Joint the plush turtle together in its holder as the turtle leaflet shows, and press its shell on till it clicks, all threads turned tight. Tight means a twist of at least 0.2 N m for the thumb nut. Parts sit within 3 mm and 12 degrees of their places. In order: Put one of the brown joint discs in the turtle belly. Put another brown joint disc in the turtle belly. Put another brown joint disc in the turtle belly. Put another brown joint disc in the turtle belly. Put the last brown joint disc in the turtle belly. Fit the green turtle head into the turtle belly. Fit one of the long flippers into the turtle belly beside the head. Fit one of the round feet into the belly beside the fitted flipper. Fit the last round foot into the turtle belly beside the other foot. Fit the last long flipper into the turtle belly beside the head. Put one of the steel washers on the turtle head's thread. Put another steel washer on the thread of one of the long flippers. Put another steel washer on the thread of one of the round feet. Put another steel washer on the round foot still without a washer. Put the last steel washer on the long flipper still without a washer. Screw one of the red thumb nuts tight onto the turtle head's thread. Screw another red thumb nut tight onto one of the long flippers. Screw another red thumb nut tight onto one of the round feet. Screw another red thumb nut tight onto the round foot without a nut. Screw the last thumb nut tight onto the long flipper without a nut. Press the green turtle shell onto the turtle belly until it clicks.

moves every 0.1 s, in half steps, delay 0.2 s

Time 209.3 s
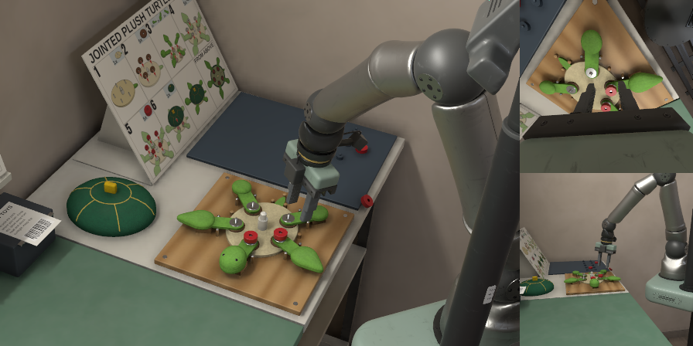C537 R544757565484599506560514421040e583638502

R552508535524430508500
R550508533524434508500
R547508532524436507500
R545508531525438506500e519498525
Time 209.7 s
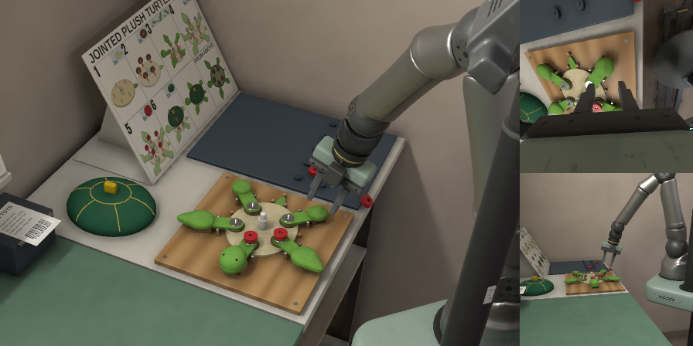C537 R555759572472595511589530465040e595635512

R544508529527440505500
R544508529527442505500
R547508530529442505500
R547506530533442503500
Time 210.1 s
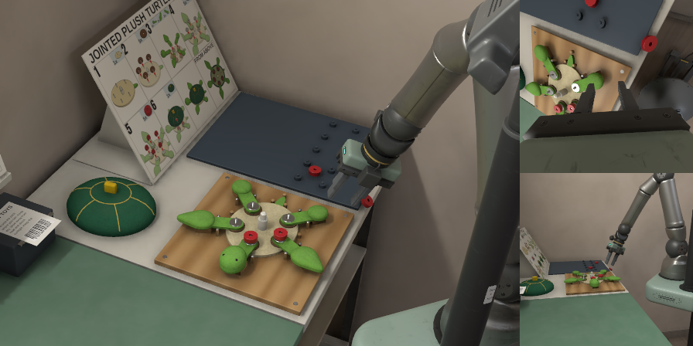C537 R565761579462591515592536514040e599635518

R547508530537440502500
R549508531539438501500
R551510535541438502500e493516551
R549512536543440502500e489522559
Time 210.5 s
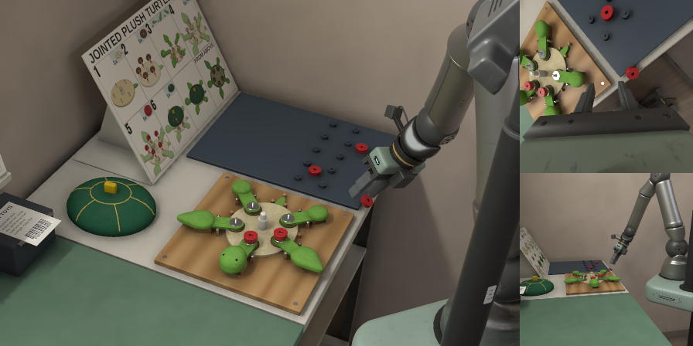C537 R576762586452585519574528561040e600636526

R531526529542446500500
R513536519536456500500
R501526510523474498500
R501510504
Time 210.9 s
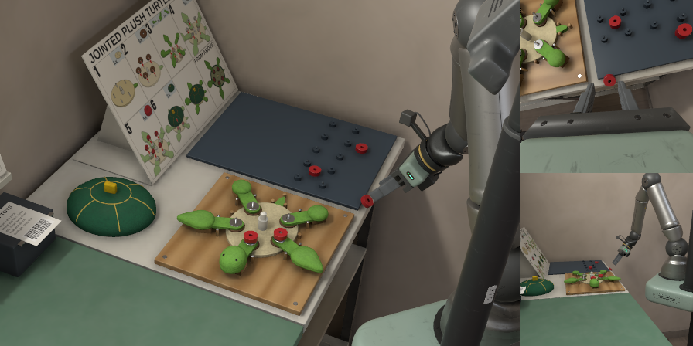C537 R583769592442578523541503591040e597642540

R500502500502498499500
hold
hold
R490512501
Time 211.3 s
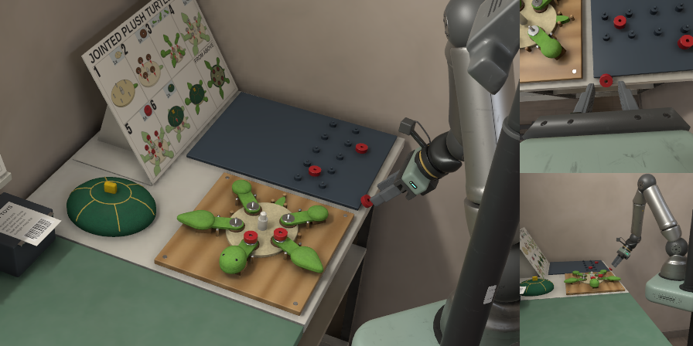C537 R583769593442578524539501592040e597643542

R479526507
R475530509
R481526507
R489514504
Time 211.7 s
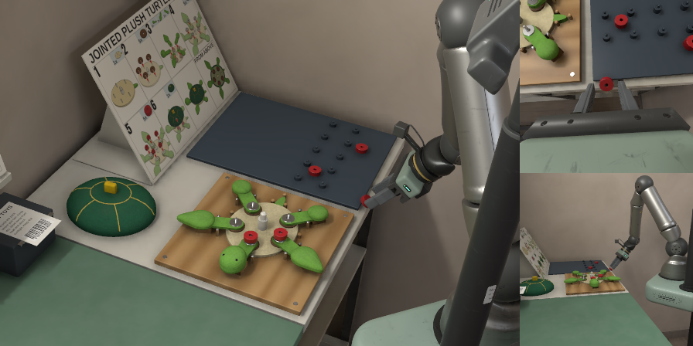C537 R579773594442578523539501592040e593647546

R496504501
hold
R500500500500500500460
hold
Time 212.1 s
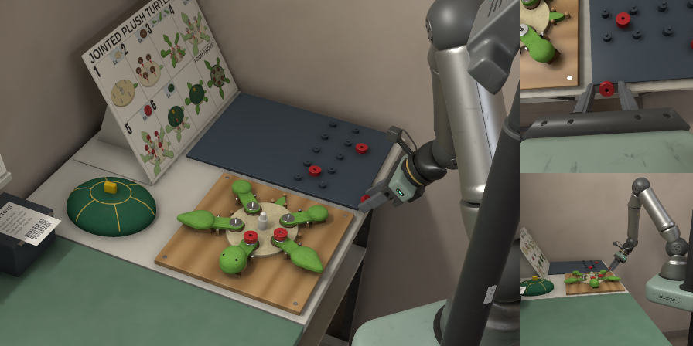C537 R578775594442578523539501592040e592648547

hold
hold
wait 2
R509476497
R516452492502492495500
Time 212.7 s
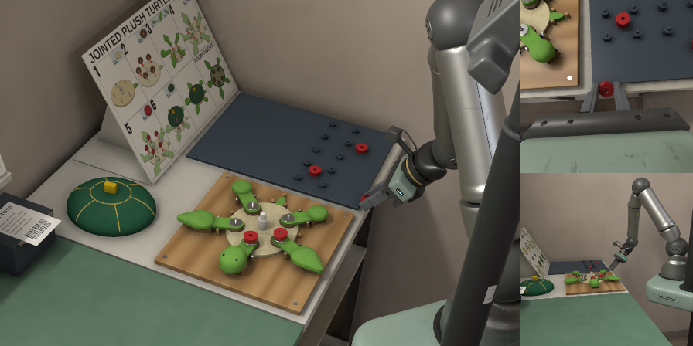C537 R578775594442578523538501592024e592648547

R512444487516470484500
R499450485528450471500
R478464480530440466500
R460480476530436466500
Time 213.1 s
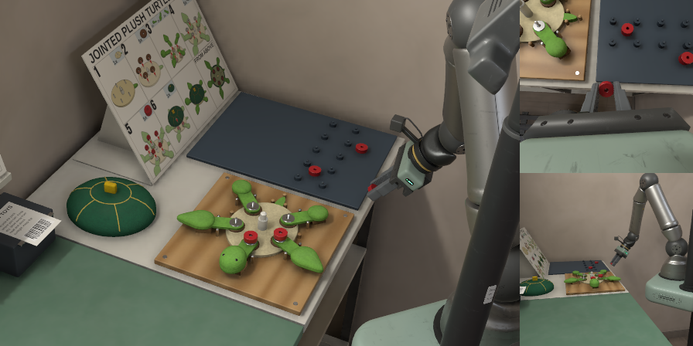C537 R579763591448583520512483598024e598639534

R450490477527436467500
R447492476525434470500
R447492476524432471500
R447492476520432472500e480498473
